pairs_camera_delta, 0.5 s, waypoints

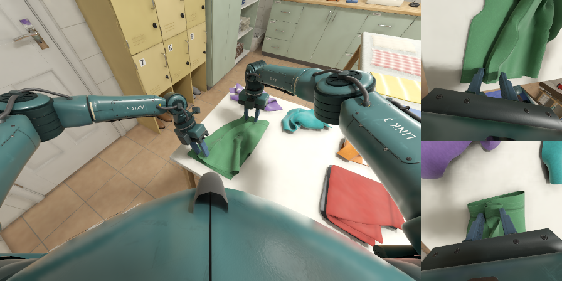R 182 -102 692, 10 67 73, 84 33 -43, 35. L -33 43 580, 37 74 56, 76 11 -64, 35. Base. Head 0 52. Camera 1332, 0 -62 -78

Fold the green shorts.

R: position x=-39 y=-26 z=+5 rotation rx=+8.0 ry=-10.8 rz=+7.9 | L: position x=-44 y=-27 z=+9 rotation rx=+5.2 ry=-6.4 rz=+5.1 | base forward=+0 left=+0 turn_left=+0.0
